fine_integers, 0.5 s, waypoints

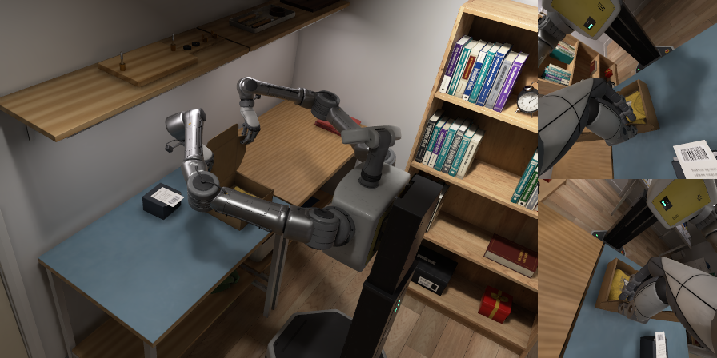R 691 -199 1011, 24 17 -96, -93 33 -17, 3, tips 16 37 134, 24 54 134, 6 57 135, -11 59 131. L 687 111 1010, 24 -16 -96, 92 35 17, 6, tips 16 -33 134, 24 -56 135, 6 -54 135, -11 -58 131. Base. Camera -305 1283 2161, 40 -69 -60, -82 -56 10
69052,-19858,101116,-16681,23083,-61,289,1629,3657,13363,2408,5428,13416,648,5704,13481,-1102,5924,13121,68724,11099,101019,16406,23293,20,584,1575,-3340,13393,2449,-5642,13494,621,-5445,13540,-1098,-5812,13135,0,0,0

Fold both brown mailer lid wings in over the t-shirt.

68863,-19868,101014,-16237,23302,-87,35,1661,4218,13214,2425,5314,13369,647,5563,13428,-1101,5815,13086,68535,11110,101051,15969,23502,81,0,1599,-4193,13208,2358,-5259,13369,631,-4968,13355,-1097,-5695,13082,-4,-9,-4
